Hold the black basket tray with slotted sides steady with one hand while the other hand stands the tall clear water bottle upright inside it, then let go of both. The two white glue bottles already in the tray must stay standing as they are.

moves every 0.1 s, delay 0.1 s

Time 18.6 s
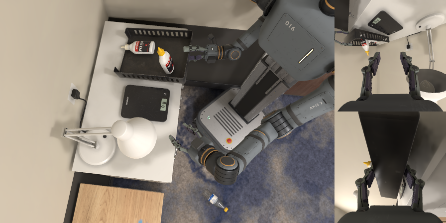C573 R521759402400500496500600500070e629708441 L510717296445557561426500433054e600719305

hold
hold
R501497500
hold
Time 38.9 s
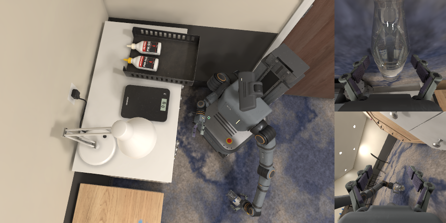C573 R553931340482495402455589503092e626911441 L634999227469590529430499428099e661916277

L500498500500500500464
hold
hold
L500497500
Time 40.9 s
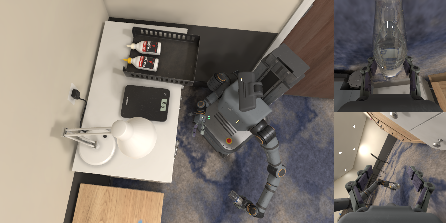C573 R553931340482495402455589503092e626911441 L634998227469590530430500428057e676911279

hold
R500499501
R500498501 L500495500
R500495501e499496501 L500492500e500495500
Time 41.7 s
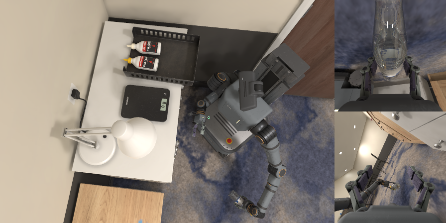C573 R553928340482495402455589503092e626908442 L634995227469590530430500428057e676908278

R500476501e500477500 L500474500e500476500
R501473501e501475500 L500471500e502474500
R501469501e502474500 L500467500e504471499
R500470500e502474499 L501468500e504472499
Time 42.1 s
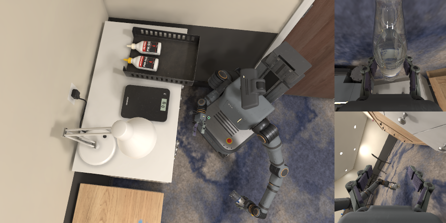C573 R553920340482495402455589503092e626900442 L634987227469590530430500428057e677900278

R500472500e501475499 L501469500e502473499
R500474501e500475500 L500472501e500475500
R500475501e500475500 L500473500e499475500
R500475501e499475500 L500473500e499475500
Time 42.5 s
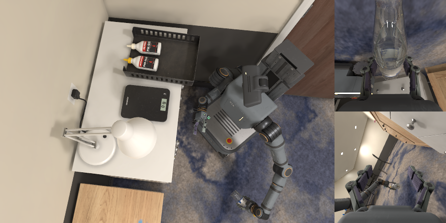C573 R553909340482495402455589503092e627891441 L634977227469590530430500428057e678890278

R500475501e500475500 L500473500e499475500
R500473501e500475500 L500472500e500474500
R500474501e500475500 L500473500e500475500
R500474500e500475499 L500472500e501474500
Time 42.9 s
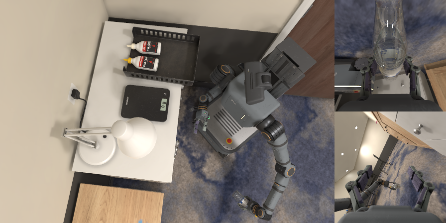C573 R553900340482495402455589503092e626882442 L634968227469590530430500428057e677881278

R500475501e500475499 L500473501e500475500
R500474501e500475499 L500471501e501474500
R500474501e500475500 L500472500e500475500
R500474501e500475499 L500473500e499475500
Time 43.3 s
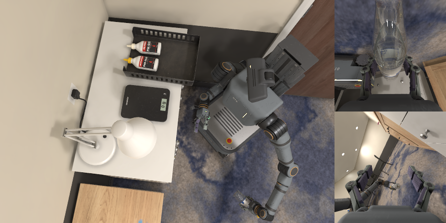C573 R553891340482495402455589503092e626873442 L634959227469590530430500428057e678872278

R500473501e500475499 L500472500e500474500
R500474501e500475499 L500472500e500474500
R500475501e500475499 L500472500e500474500
R500476501e500475499 L500473500e499475500
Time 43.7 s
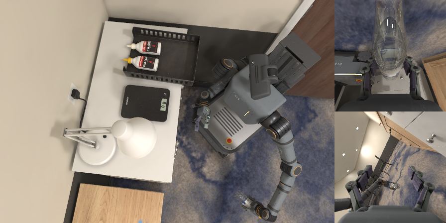C573 R553882340482495402455589503092e626863442 L634950227469590530430500428057e678863278

R500474501e500475499 L500472501e500474500
R500474501e500475499 L500472500e500474500
R500474501e500475500 L501473500e500475500
R500474501e501475499 L501472500e500475500
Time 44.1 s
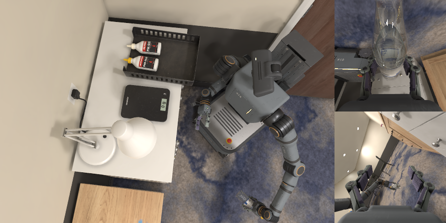C573 R553873340482495402455589503092e626854441 L634940227469590530430500428057e678854278

R500474501e500475499 L500473501e500475500
R501473501e501475499 L500472501e501474500
R501475501e500475500 L500473501e500475500
R500475501e500475500 L500472500e500475500
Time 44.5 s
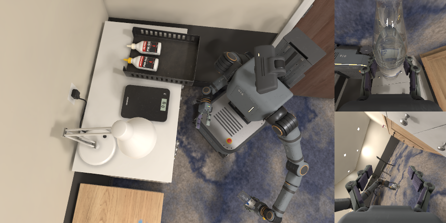C573 R553864340482495402455589503092e626845441 L634932227469590530430500428057e678845278

R500475501e500475500 L500472500e499475499
R500474501e500475500 L500473500e499475500
R500473501e500475500 L500472501e500474500
R500473501e500474500 L500471501e501474500
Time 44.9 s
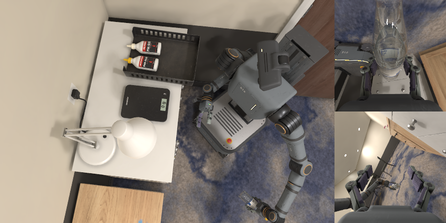C573 R553855340482495402455589503092e626836441 L634923227469590530430500428057e677836278

R500473501e500474500 L500471500e501473500
R500474501e500475499 L501472500e499474499
R500475501e500475499 L501473500e499475500
R500474501e500475500 L500472501e500474500
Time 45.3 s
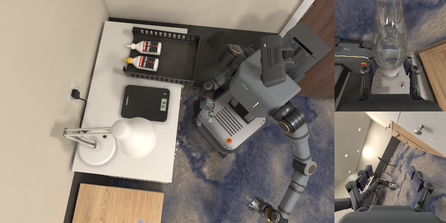C573 R553846340482495402455589503092e626827441 L634913227469590530430500428057e678826278

R500474501e500474500 L500472501e500474500
R500475501e500474500 L500473501e499475500
R500478501e499475500 L500476500e496477500
R500481501e499478500 L500480500e496480500
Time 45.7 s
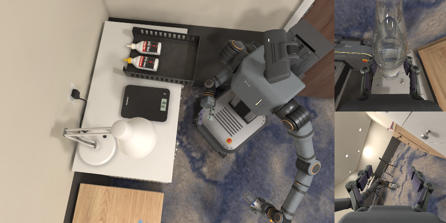C573 R553837340482495402455589503092e626818441 L634904227469590530430500428057e677817278

R500485502e499483500 L500483500e497484500
R500489502e500489500 L501487501e499489500
R500493501
hold
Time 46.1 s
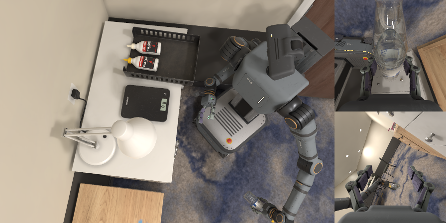C573 R553831340482495402455589503092e626811442 L634899227469590530430500429057e676811278

R500498501 L500496500
hold
hold
R500498502 L500496500
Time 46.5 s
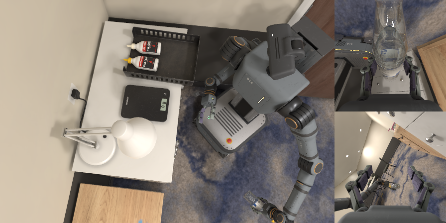C573 R553831340482495402455589503092e626811441 L634898227469590530430500428057e676811278

R500496502e500497500 L500494500e500496500
R500492501e500493500 L500490501e500493500
R500488501e500489499 L500486501e500488500
R500485501e500485499 L501483501e500485500
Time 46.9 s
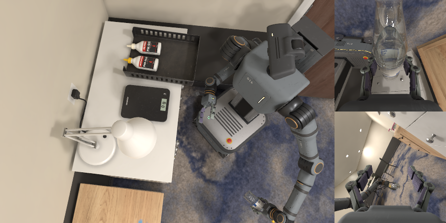C573 R553830340482495402455589503092e626810442 L634897227469590530430500428057e676810278

R500481502e500481500 L501479501e500481500
R500477502e500478500 L501476501e500478500
R500474502e501475499 L500472500e501475499
R500471501e502474499 L500468500e503473499
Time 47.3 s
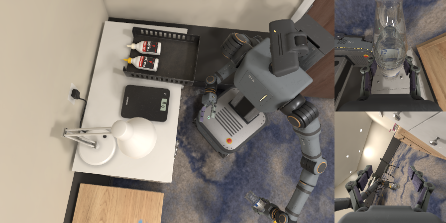C573 R553823340482495402455589503092e626803442 L634891227469590530430500428057e676803279

R500469501e502474498 L500466501e504471499
R501469501e502473499 L501468501e503472499
R501471502e501474499 L500470501e502473500
R500475502e500475500 L500473501e499475500
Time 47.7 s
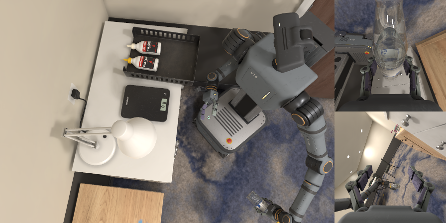C573 R553813340482495402455589503092e626794441 L634880227469591529430500428057e678793278

R500474501e500475500 L500472501e500474500
R500474501e500475499 L500472501e500474500
R500474501e500475499 L500473501e499475500
R500475502e500475500 L500473501e499475500
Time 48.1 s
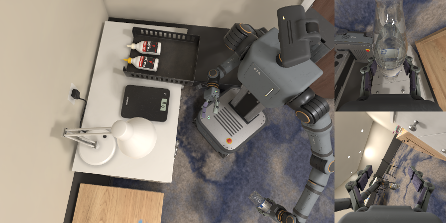C573 R553804340482495402455589503092e626785441 L634871227469590530430500428057e678784278

R500474502e500475500 L500472501e500474500
R500474502e501475499 L500472501e500474499
R500473501e501475499 L500471501e501474499
R500474501e501475499 L500472501e500474499
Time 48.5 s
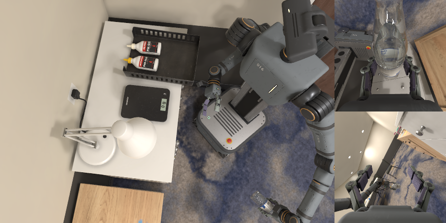C573 R553795340482495402455589503092e626776442 L634862227469590530430500428057e678775278

R500474501e500475499 L500472501e499474500
R500473502e500474500 L501472501e500474499
R500474502e501474500 L500472501e500474499
R500474502e501475499 L500472501e500475499
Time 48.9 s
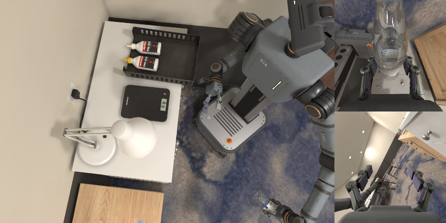C573 R553785340482495402455589503092e626767441 L634853227469590530430500428057e678766278

R501475502e501475499 L500473501e499475499
R500474502e501475499 L500472501e500474499
R500474502e500475499 L501472501e500474499
R500474502e500475499 L500472501e500474500
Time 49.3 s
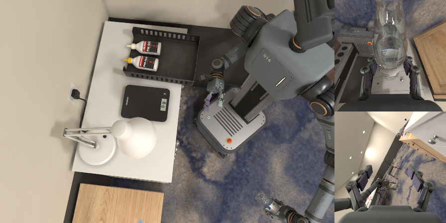C573 R553776340482495402455589503092e626757442 L634844227469590530430500428057e678757278

R500474502e500475499 L500472501e500474499
R500474501e500475499 L500472501e499475499
R500474501e500475499 L500472501e500474499
R500473502e501474499 L501471501e500474499
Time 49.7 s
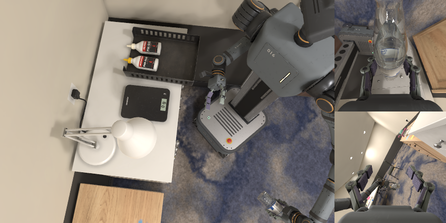C573 R553767340482495402455589503092e626748442 L634835227469590530430500428057e678748278

R500473502e501474499 L500471501e501474499
R500475502e501475499 L501473501e500475500
R500475502e500476499 L500474501e499476500
R500475502e500476499 L500474501e499476500
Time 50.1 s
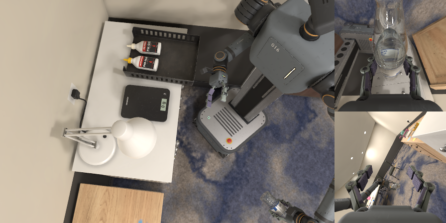C573 R553758340482495402455589503092e626739442 L634825226469590530430500429057e678739278

R500474502e501475499 L500472501e500475499
R500475502e501475499 L500472501e500475500
R500475502e501475499 L501473501e500475500
R500475502e501475499 L500473501e500475500
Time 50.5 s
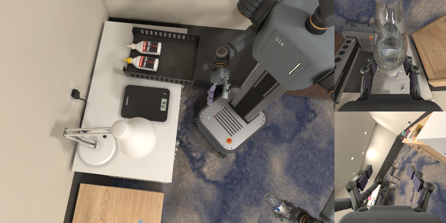C573 R553749340482495402455589503092e626730442 L634817226469590530430500428057e678730278

R500474502e501475499 L500473501e500475500
R500474502e501475499 L500472501e500475500
R500475502e501475499 L500473502e500475500
R500477502e500476499 L500474502e499476500
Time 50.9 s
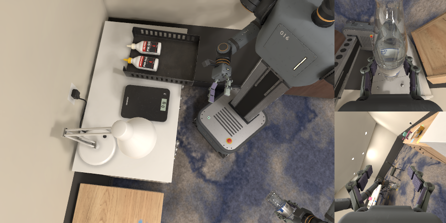C573 R553740340482495402455589503092e626722442 L634808226469590530430500428057e677721278

R500479502e499477499 L500477502e497478500
R500483502e499479499 L501481501e495481500
R500487502e500484499 L501485501e496486500
R500491502e500490499 L501489501e498491500
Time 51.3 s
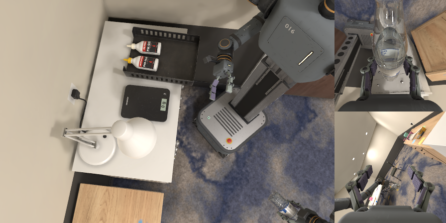C573 R553733340482495402455589503092e626713442 L634800227469590530430500429057e677713278

hold
L500495501
hold
hold
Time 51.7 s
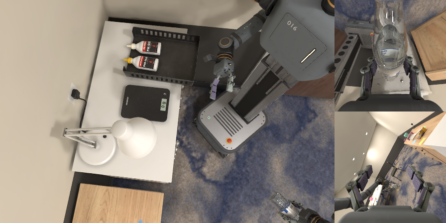C573 R553731340482495402455589503092e626711442 L634798226469590530430500429057e676711279

hold
R488487500495503500500 L488494502497504503500
R474475498489507499500 L476490502494509507500
R460466498485510497500 L464487503491513510500
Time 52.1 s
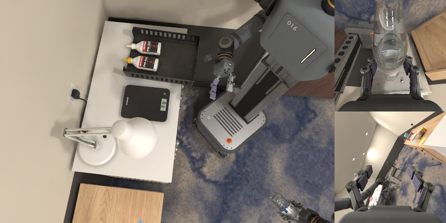C573 R552730340481493402455589503092e625711442 L633798226469590529429498429057e676711279

R452464499483512496500 L459486504490514512500
R447466501484514494500 L456485506490515513500
R444470503485516492500 L456484506489515513500
R442476505487517490500 L457482506488515513500
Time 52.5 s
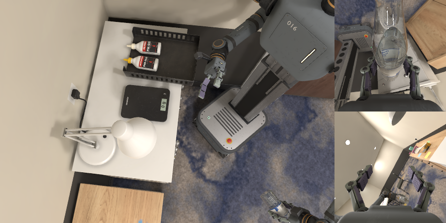C573 R536718338468476408458590491092e618718440 L619794227461589525420481443057e676712280

R440483506489518489500 L458482507488514513500
R438491507492518487500 L458482508488514513500
R438499508495519486500 L458481508488514513500
R439507509499519485500 L458481508487514512500
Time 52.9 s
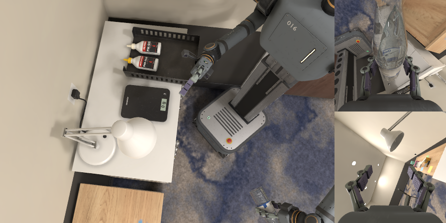C573 R515711339447470420467594486092e608726436 L604789229452585520416461463057e675714281

R443511510502519486500 L461481509487513512500
R456511511503515489500 L469484508490510510500
R470509510503511492500 L479488506493507507500
R481508508503508494500 L486491505495505505500
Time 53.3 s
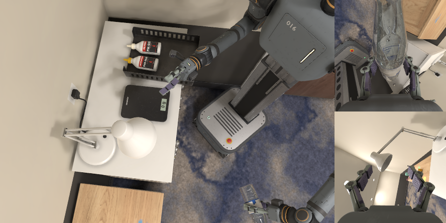C573 R495714341428480433481598492092e598731432 L589783232443581516418445484057e673717283

R484507507503507495500e493504493 L488491504495505504500e496504502
R484506507502507495500 L488491504495505504500
R482508507502507495500 L486492505495505504500
R474509511503510493500 L479488506492507507500
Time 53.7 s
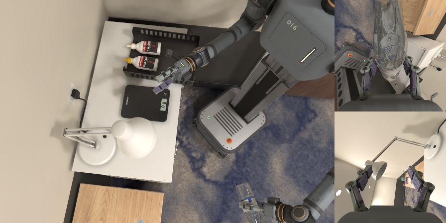C573 R488717343422487439487599497092e594732430 L584781233440578515420440493057e671718284

R465513516505513489500 L470484509489509509500
R460516520505516486500 L464480511486512511500
R459517522504517485500 L461478513486512511500
R463518521503516483500 L461478512485513511500
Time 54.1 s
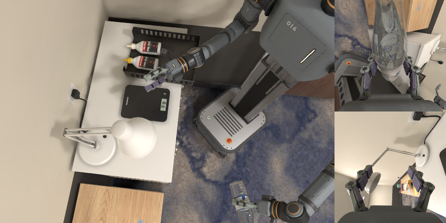C573 R477721347413500450498600503092e586734430 L575777235434574512427433509057e668721286

R467518520502515482500 L462477512485512511500
R473518519501514481500 L462477513484512511500
R477519518500513480500 L462475514484512511500
R481520516499511479500 L462474515484512511500
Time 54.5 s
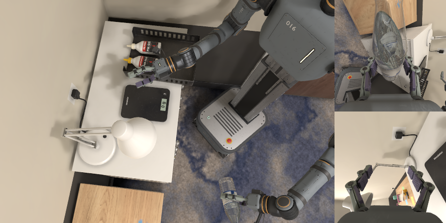C573 R464728354408520467520598504092e575735427 L560770239426567510439428533057e662725289

R484520514499510479500 L462473516484512510500
R488519512500508479500 L461473516484512510500
R492519510500507478500 L461472517484512510500
R495518509500506478500 L462472517483512509500
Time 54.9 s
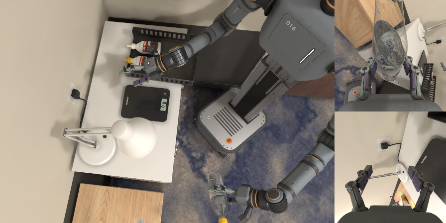C573 R458735358412543478544590499092e564734426 L546761244420559509455430556057e654728293

R498517509500506478500 L462472517483511509500
R501514509501505478500 L463473517482511509500
R503513510501504477500 L463474517482511509500
R505511510501503477500 L463477517482511508500
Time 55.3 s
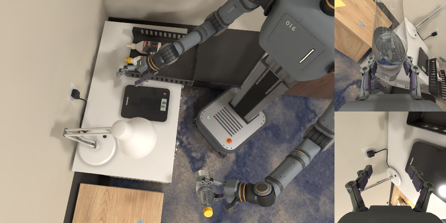C573 R456742361426565484567574495092e553731425 L532752250415551509472440575057e643731297

R506510510501503477500 L463480517482510507500
R509509511501502477500 L463484518481510507500
R511508511501502477500 L463489518481510506500
R514508512501502477500 L463493519481510505500
